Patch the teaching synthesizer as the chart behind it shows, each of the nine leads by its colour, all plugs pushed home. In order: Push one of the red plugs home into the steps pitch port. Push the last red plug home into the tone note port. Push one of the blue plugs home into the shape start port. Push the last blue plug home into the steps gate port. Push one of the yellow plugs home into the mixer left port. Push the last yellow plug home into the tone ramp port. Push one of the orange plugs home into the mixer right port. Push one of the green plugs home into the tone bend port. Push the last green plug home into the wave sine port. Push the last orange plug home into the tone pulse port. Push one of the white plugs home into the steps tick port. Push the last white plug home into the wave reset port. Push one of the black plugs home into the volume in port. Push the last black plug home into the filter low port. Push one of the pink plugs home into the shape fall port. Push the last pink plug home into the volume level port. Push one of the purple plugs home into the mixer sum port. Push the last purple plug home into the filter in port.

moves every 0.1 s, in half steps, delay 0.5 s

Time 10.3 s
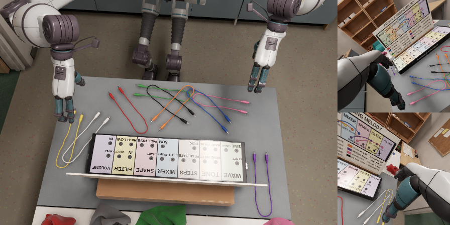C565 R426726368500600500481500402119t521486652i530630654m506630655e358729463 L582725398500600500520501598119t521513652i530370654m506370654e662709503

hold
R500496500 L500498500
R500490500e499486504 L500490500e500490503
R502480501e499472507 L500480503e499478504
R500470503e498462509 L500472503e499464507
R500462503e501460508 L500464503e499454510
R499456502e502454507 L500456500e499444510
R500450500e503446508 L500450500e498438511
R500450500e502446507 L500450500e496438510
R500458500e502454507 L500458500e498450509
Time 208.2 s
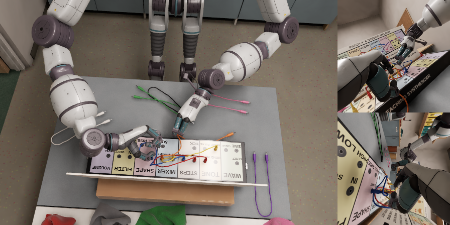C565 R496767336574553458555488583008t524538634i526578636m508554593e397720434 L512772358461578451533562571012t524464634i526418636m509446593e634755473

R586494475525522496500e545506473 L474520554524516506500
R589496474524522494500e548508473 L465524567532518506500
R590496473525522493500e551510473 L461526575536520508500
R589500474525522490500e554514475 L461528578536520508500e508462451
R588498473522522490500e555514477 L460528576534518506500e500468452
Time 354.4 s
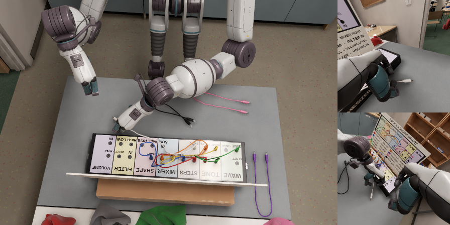C565 R436733386500600500538500408012t524535633i526581635m509554593e413764480 L458784373470593519561503579012t524464633i526419636m508446593e583762447

L463550526500510500500
L472540520
L481532513500504500500
L489526509
L495522503
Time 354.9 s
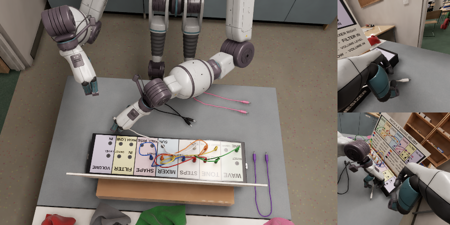C565 R436733386500600500538500408012t524535633i526581635m509554593e413764480 L455788376470593520563503578012t524464633i526419635m508446593e581763448

L497520503
L500512500
L502512501t500501501
Li500499500
hold
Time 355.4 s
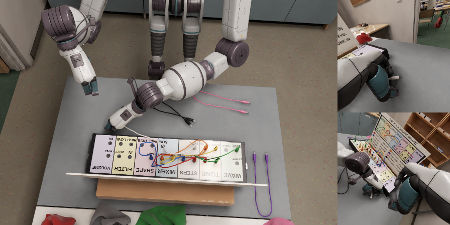C565 R436733386500600500538500408012t524535633i526581635m509554593e413764480 L448799380472593522567503574012t524464633i526419635m508446593e577765450

Lt499502502
Lt499498502i500503501
L500508500t499496502i500504501
Li500505500
Li501505500
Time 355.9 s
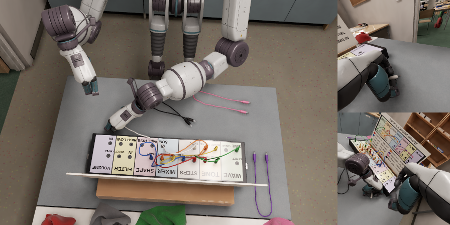C565 R436733386500600500538500408012t524535633i526581635m509554593e413764480 L448800380472593522567503574011t525464632i526419635m508446593e577765450

Li500505500
Lt499498500i500505500
Lt499498500i500505500
L500508500t499497501i501505500
Lt499501501i500501500
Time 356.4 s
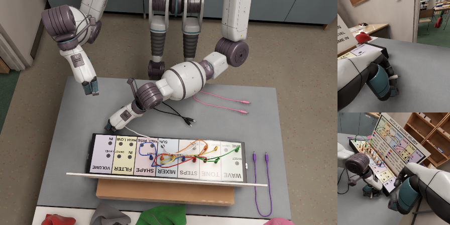C565 R436733386500600500538500408012t524535633i526581635m509554593e413764480 L448800381472593522567503574006t525461633i526424635m508446593e577765450

L500508500t500499500i501502499m500500499
Lt500496498i501504497m500500496
Lt500495498i501506497
L500504500t500494498m500500496
L500500500t500495499m500500496
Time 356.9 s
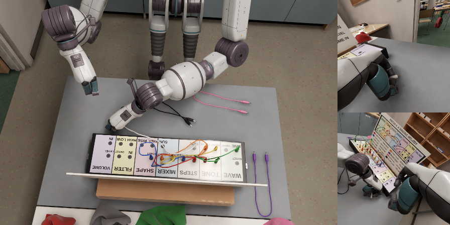C565 R436733386500600500538500408012t524535633i526581635m509554593e413764480 L448800381472593522567503574000t525459633i527430636m508446593e577765450

L500494500i501505498m500500496
L500490500m500500496
L500484500t500497500i500503499m500500496
L500482500t500498500m500500496
L500474500m500499498
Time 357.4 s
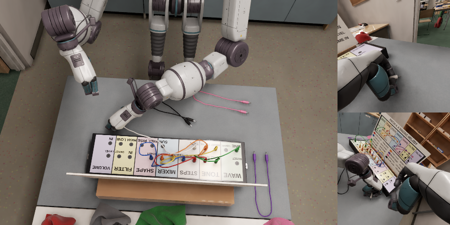C565 R436733386500600500538500408012t524535633i526581635m509554593e413764480 L448800381472593522567503574000t525458632i528431635m508446589e577765450

L500462500
L500454500m500500501
L500460500
L500474500
L500488500500502500500
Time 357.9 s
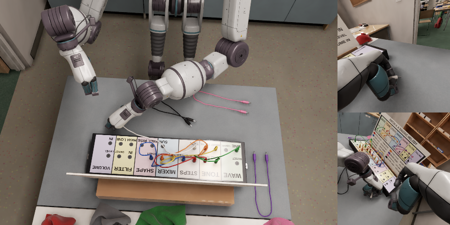C565 R436733386500600500538500408012t524535633i526581635m509554593e413764480 L448796381472593522567503574000t524459633i527431636m508446581e577765450

hold
L500502500500500500500
hold
hold
L504492498498502499500t501496498
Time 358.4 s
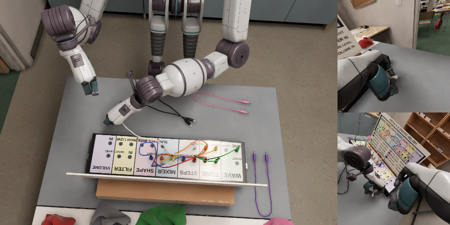C565 R436733386500600500538500408012t524535633i526581635m509554593e413764480 L448787381472593522567503574000t524459633i527431636m508445582e577763447

L512480495497506497500i501504498m500499499
L521460489495510496500t501495498i501505498m500499498
L529444485492514493500m500499498
L537428482489518491500t501494499m500500498
L541426480489520491500t501493498i501506497
L540430482489520491500i501507496
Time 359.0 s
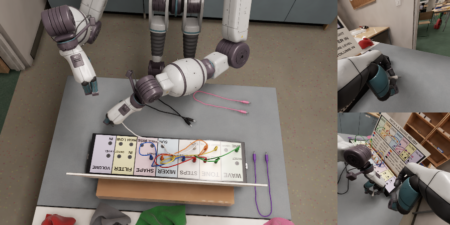C565 R436733386500600500538500408012t524535633i526581635m509554593e413764480 L448787381472594522568503573000t524459633i527431636m508445582e577763447

L540440482489518491500t501492497i501508496
R505502497497498503500 L540448482491516492500t502491496i502509495
R515502492495498506500 L544454480488514492500t502490496
R529504485488494511500 L548462481487512491500i502509495
R543506479483492517500 L553468480485512492500t501492497i501508496
